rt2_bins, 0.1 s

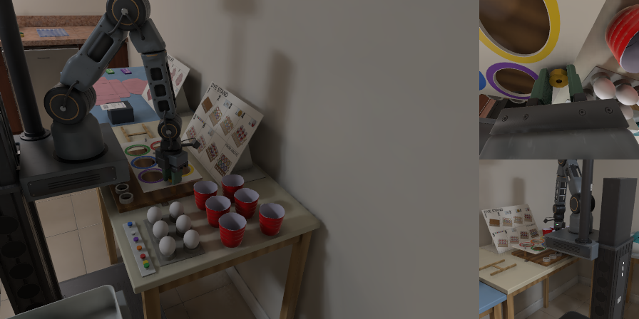R 313 -115 78, 0 0 -100, 48 -88 0, 27. Base. Camera 17 -1050 705, 44 75 -49, 88 -48 6

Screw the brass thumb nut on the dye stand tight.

0 128 128 128 128 128 86 255 128 128 128
